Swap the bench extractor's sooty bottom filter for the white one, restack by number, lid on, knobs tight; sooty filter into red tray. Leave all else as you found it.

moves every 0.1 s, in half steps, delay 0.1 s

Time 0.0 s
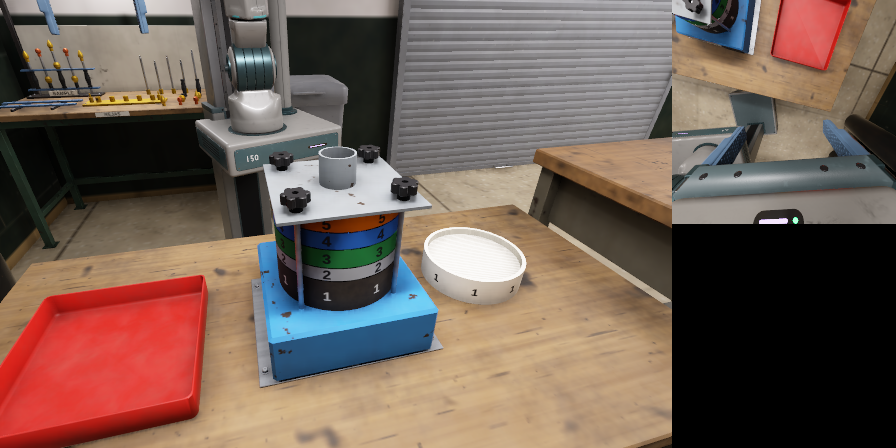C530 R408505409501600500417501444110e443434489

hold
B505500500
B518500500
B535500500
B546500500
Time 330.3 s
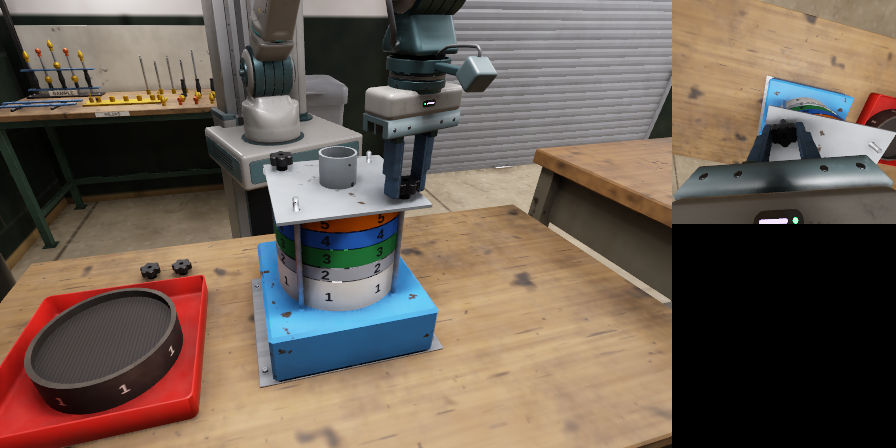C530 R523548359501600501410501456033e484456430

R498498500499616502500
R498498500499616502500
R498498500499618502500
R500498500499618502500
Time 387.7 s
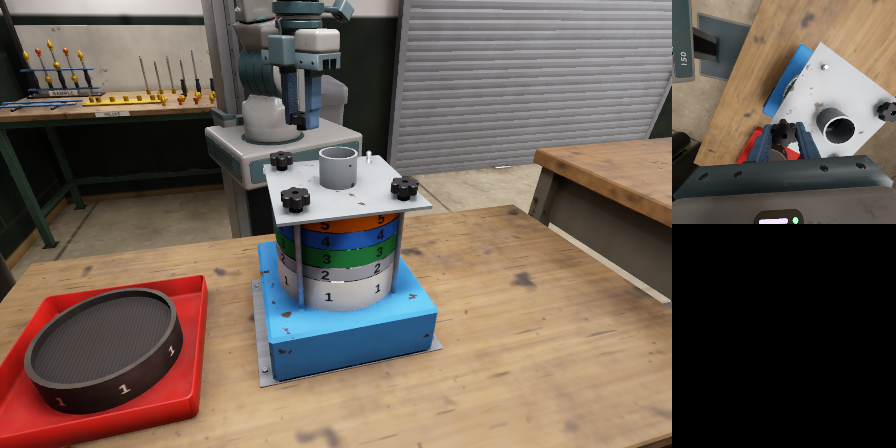C530 R490535390500600500583500444033e452436460

R614522519500414500500
R591534516500428500500
R558538510501446498500
R526524506500472498500
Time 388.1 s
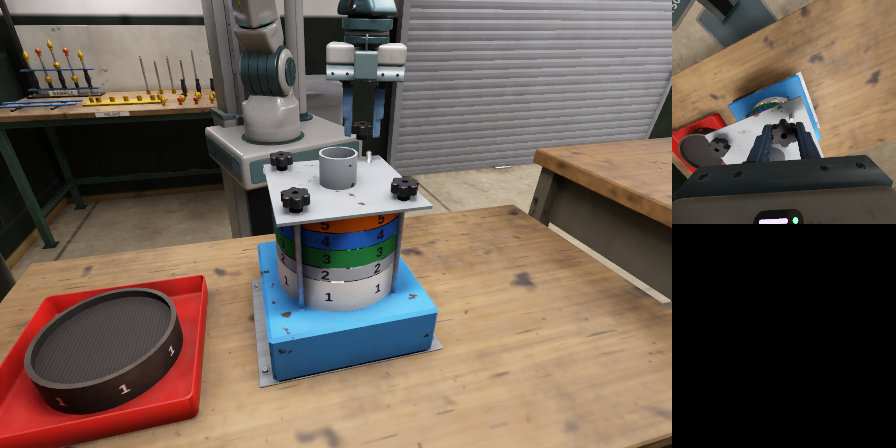C530 R512541394499600500600501499033e455440448

R507508502
R500500502500500500500
hold
hold
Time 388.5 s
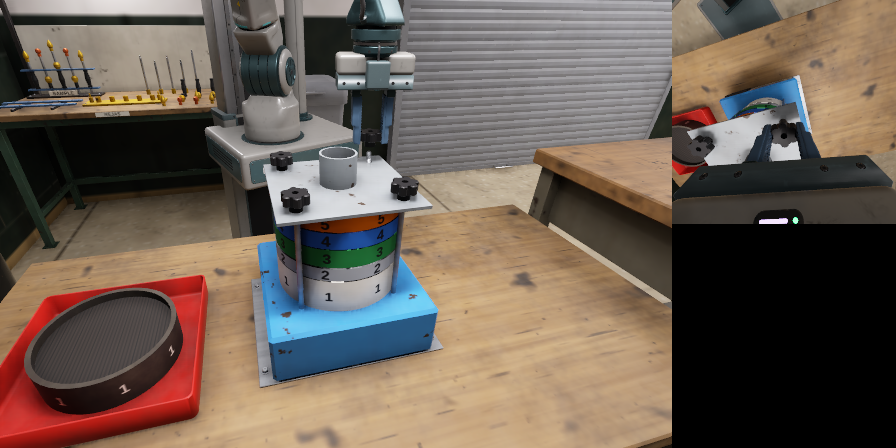C530 R513543395500600500600500507033e455442445

R500500500500500500500
R500500500
R500502498
R500506498
R500508500
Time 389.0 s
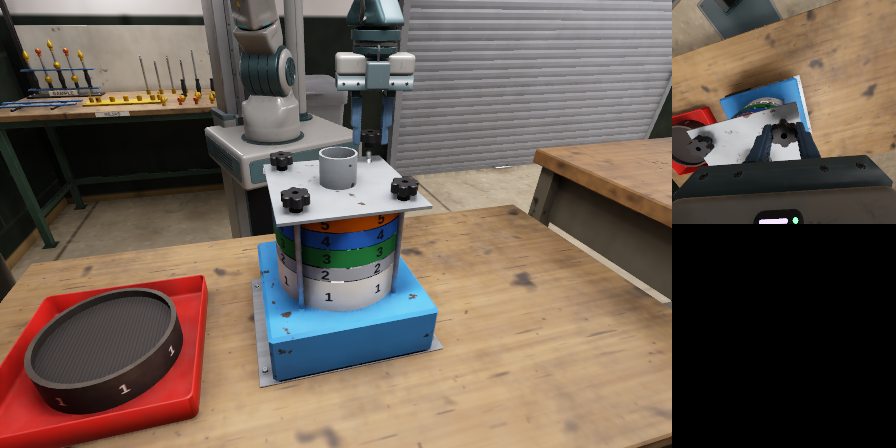C530 R513543394500600500600500507033e455442445

R500510500
R500512500
R500512500
R500512500
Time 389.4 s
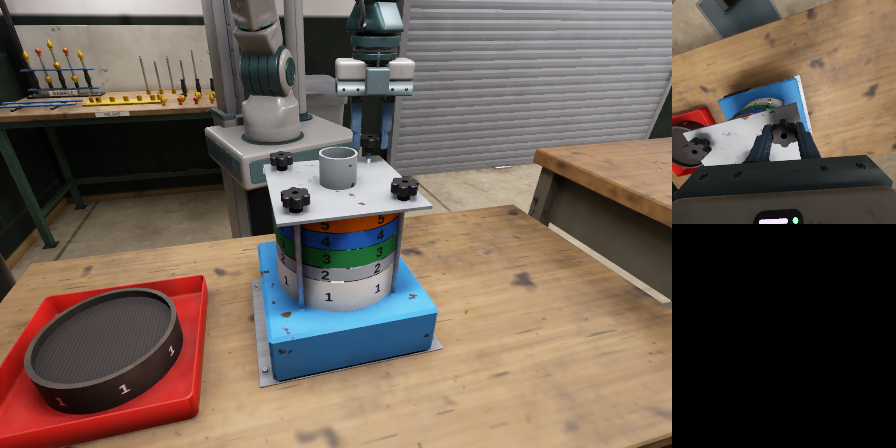C530 R513545394500600500600500507033e455442443

R500514500
R500512500
R500510502
R500508502
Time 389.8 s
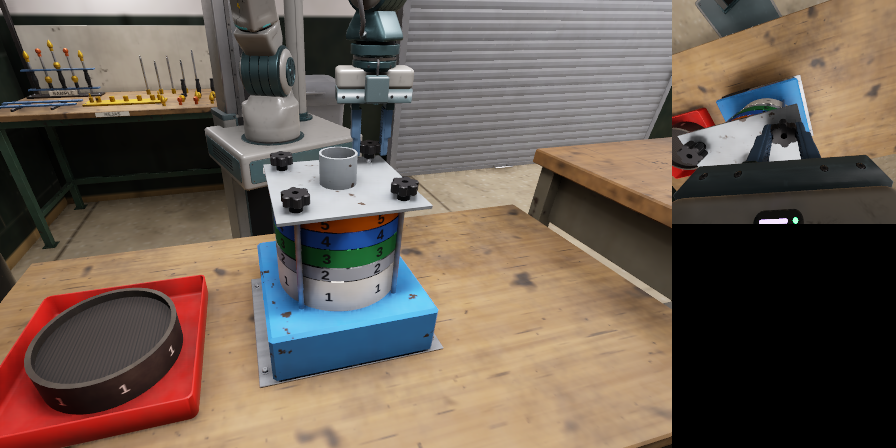C530 R513547394500600500600500507033e455443442

hold
hold
R500504502500548500500
R500504502500596500500
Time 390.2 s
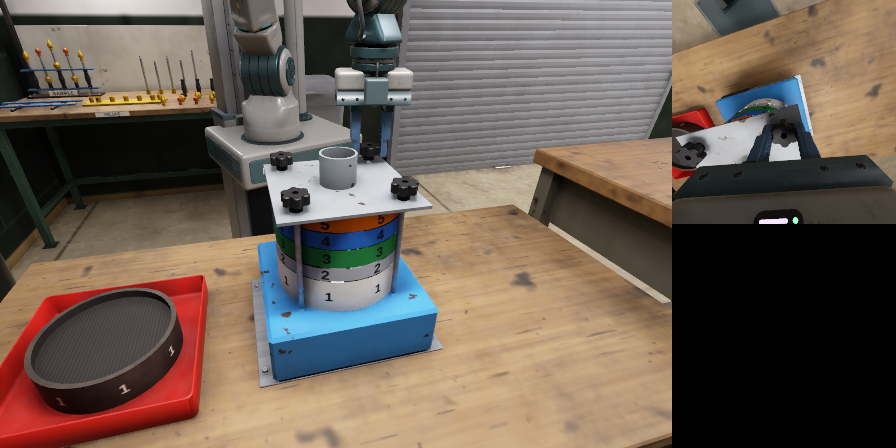C530 R513548394500600500600500504033e455443442

R500504502500618500500
R500504502500620500500
R500502502500620500500
R502502501500618500500
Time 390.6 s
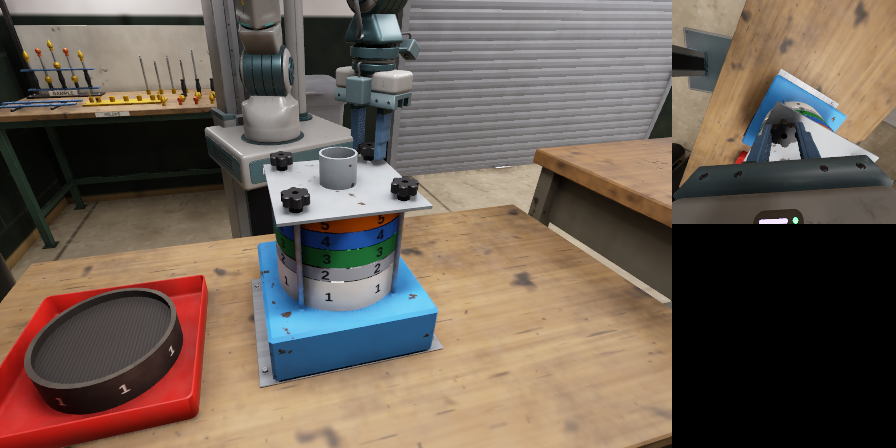C530 R513548394500600500569500427033e461441446

R502502501500618500500
R502502500500620500500
R502502500500620500500
R502502500500620500500
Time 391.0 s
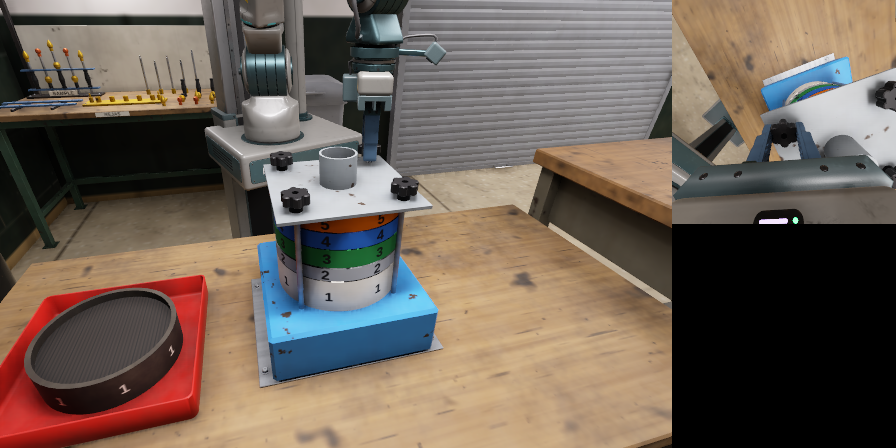C530 R513548394500600500500500400033e465440449

R502502500500618500500e512498507
R502502500500618500500
R502502500500620500500
R500502500498620500500
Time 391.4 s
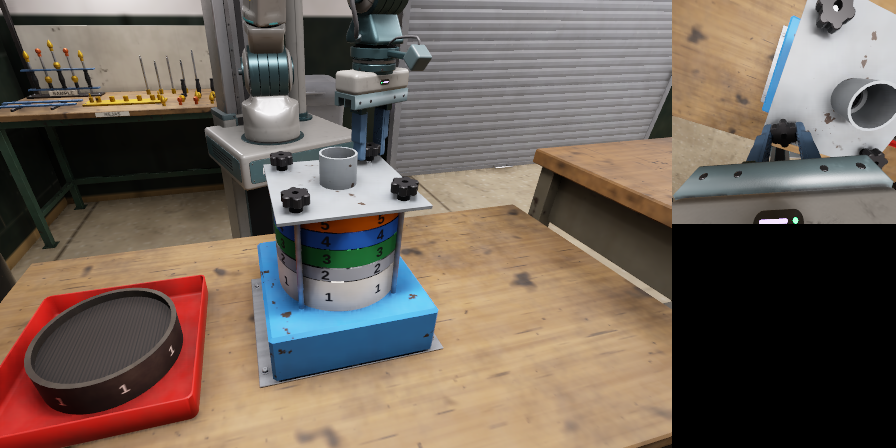C530 R513548394500600500417500445033e469440451

R500502500498620500500
R500502498500620500500
R500502498498618500500
R500502498498618500500
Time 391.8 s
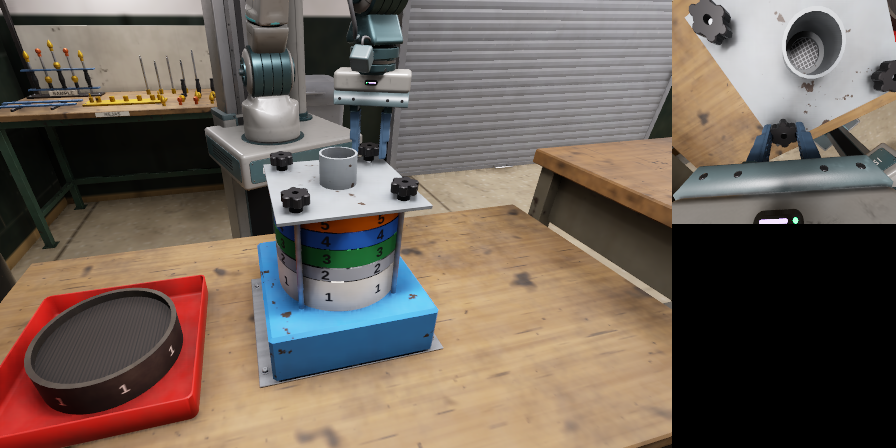C530 R513548394500600501404500528033e472439453

R500502500498620500500
R500502500498620500500
R500500500498620500500
R498500500498618500500e508500506
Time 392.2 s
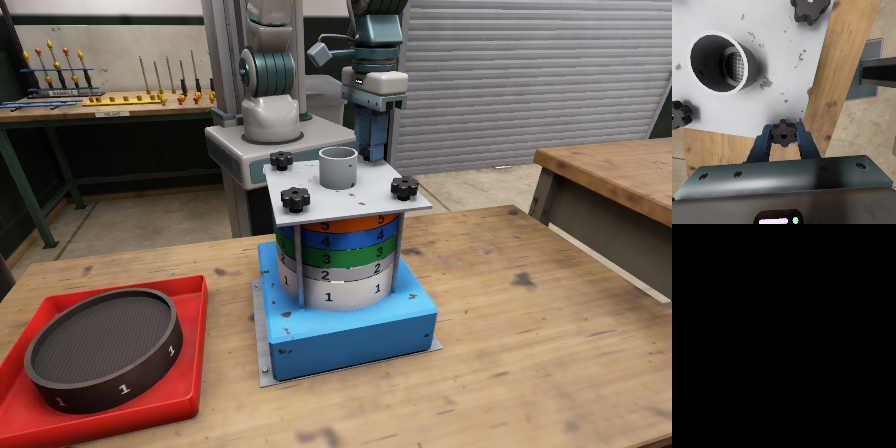C530 R513548394501600500460500592033e475439455

R498500500498618500500
R498500500500610500500
R498500500500570500500
R498500500499526502512
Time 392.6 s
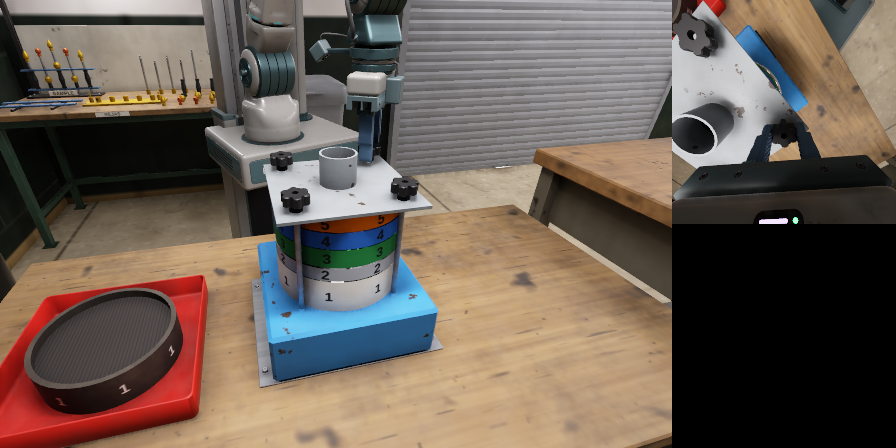C530 R514548394501600500539499592033e477439456

hold
R500500500500500500500
hold
R500500500500492500500
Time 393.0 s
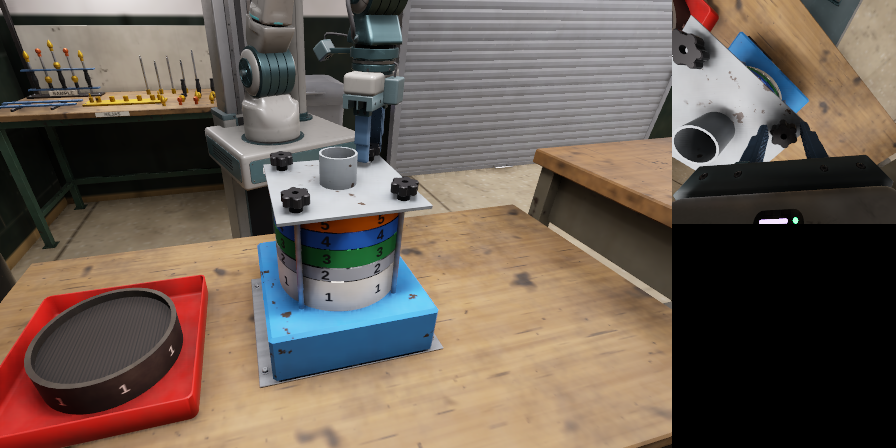C530 R513548394500600500544500590045e478439457

R500500500500450500500
R500500500500408500500
R500500498500386500500
R500500500500382500500
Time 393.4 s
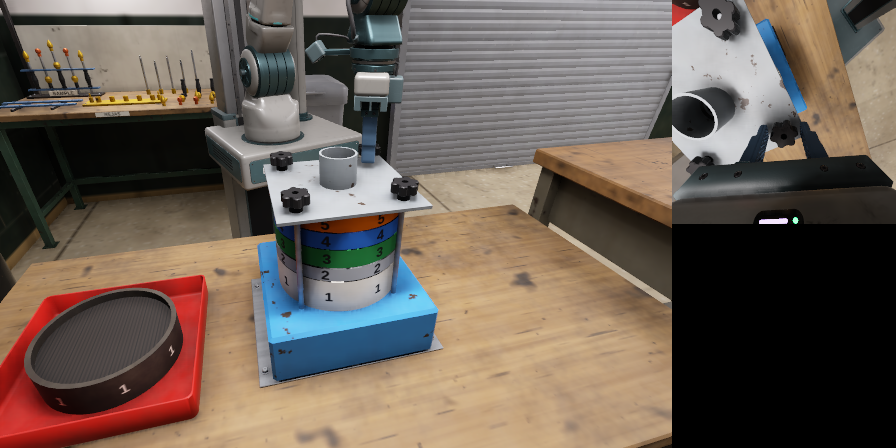C530 R513548394500600500511500599045e477439456

R500500500500382500500
R500500500500382500500
R500500500500382502500
R500500500502382501500
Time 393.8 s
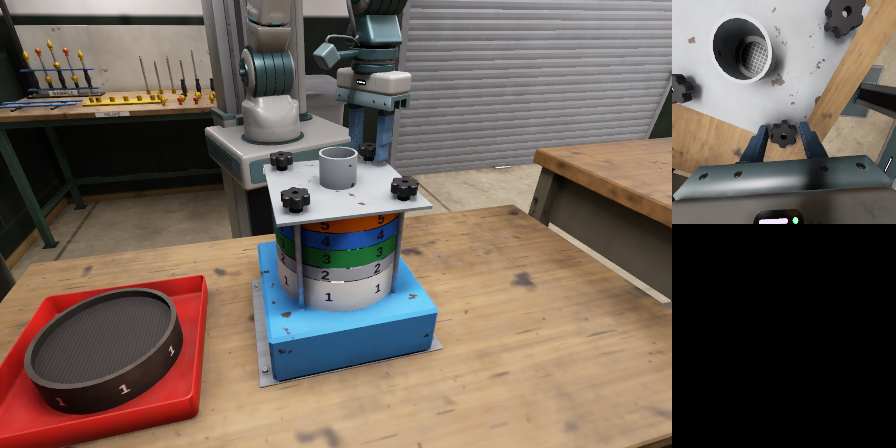C530 R513548394500600500423501564045e474439455

R500500500502382500500
R500500500500384500500
R500500502500384500500
R500500502500382500500e480502486
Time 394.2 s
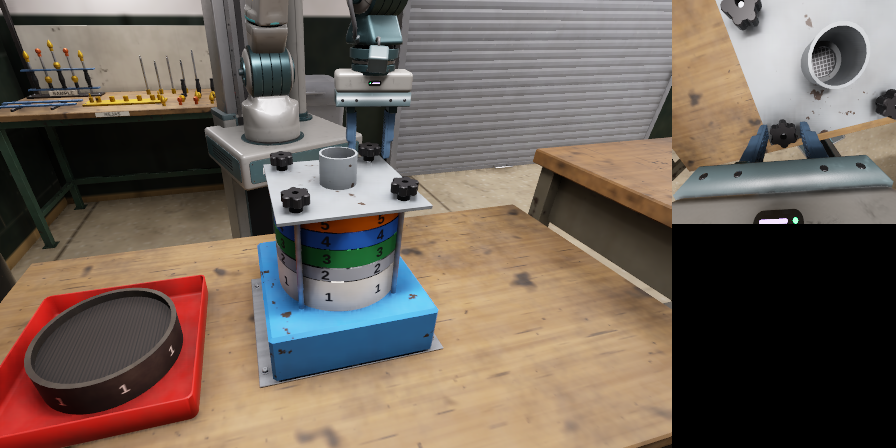C530 R513548394500600500402500483045e471439453

R500500498500382500500
R500500498500382500500
R502500500500382500500
R500500500500382500500
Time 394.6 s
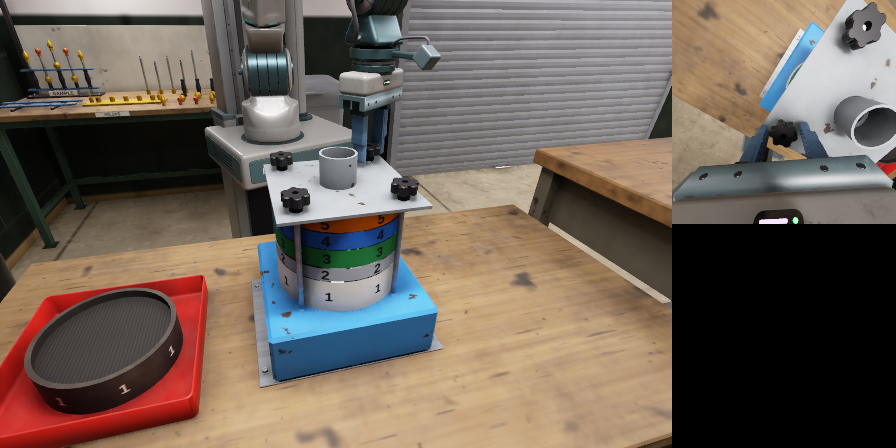C530 R513548394500600500450500413045e467440450

R498500500500382500500
R500500500500382500500
R500500502500382500500
R500500500500384500500
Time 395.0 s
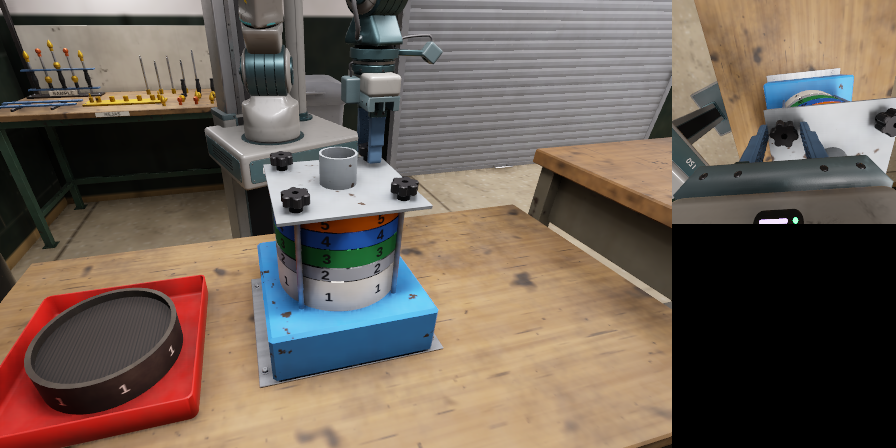C530 R513548394500600500535500406045e464441448

R500500500500384500500
R500500500500382500500e472510478
R500500500500382500500
R500500500500390500500
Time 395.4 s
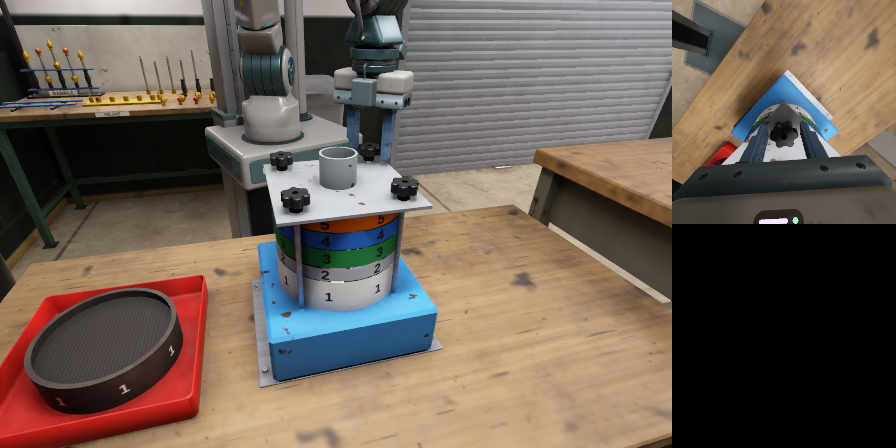C530 R513548394500600500594500466045e459442444

R500500500500430500500
hold
hold
hold
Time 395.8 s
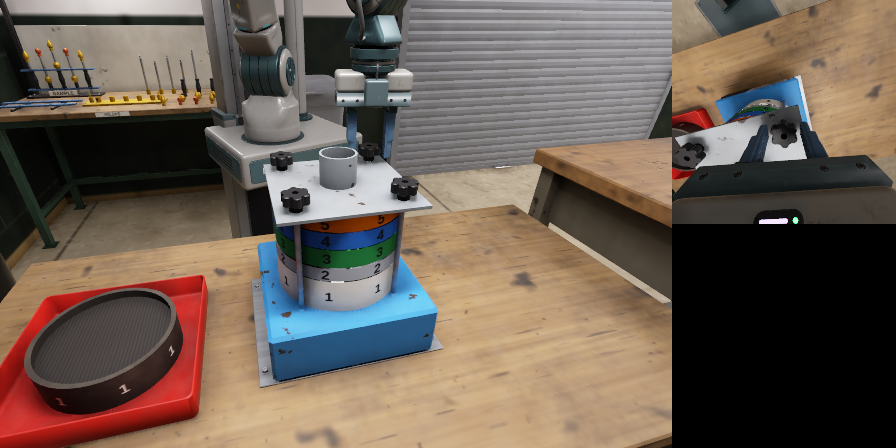C530 R513548394500600500600500507045e455443441

R500500500500500500460
R500500500500500500460
R500500500500500500461
hold
R500500500500526500500
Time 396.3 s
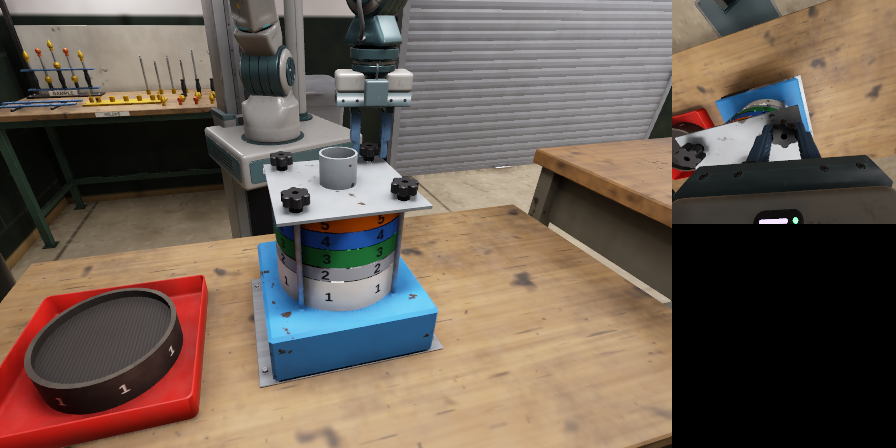C530 R513548394500600500600500507033e455443441

R500500500500572500500
R500500500500606500500
R500500500500616500500
R498500500500618500500
